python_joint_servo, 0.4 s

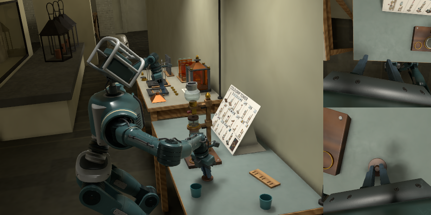R joints 94 62 -110 121 75 -62 31, 423 -230 30, 22 13 -97, 51 -86 0, 14. L joints 133 91 -97 121 102 -108 23, 332 403 269, 25 -3 -97, -16 -99 -1, 52. Torso joints 252. Base. Camera 49 -1575 897, 12 93 -35, 99 -16 -7
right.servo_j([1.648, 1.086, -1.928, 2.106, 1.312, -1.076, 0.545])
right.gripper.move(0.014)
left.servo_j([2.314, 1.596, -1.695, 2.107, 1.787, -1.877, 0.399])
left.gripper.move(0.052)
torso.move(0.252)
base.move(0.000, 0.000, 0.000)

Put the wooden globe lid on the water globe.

right.servo_j([1.781, 1.081, -1.881, 2.163, 1.436, -1.189, 0.569])
right.gripper.move(0.000)
